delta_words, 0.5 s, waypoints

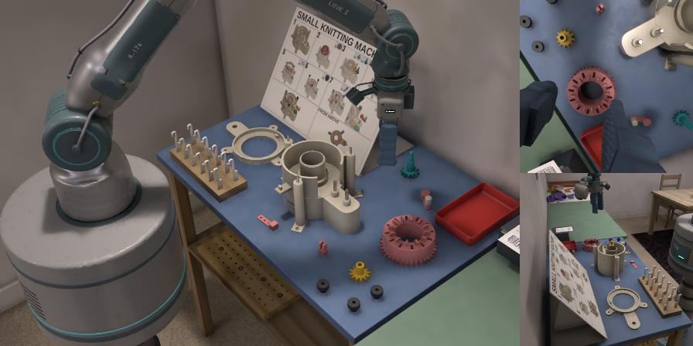R 188 893 1156, -2 100 0, 14 0 99, 45. Base. Camera 1160, -5 63 77, 100 8 0

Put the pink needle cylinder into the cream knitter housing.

R right 97 down 56 near 1 cw 49 tipright 1 B500500500
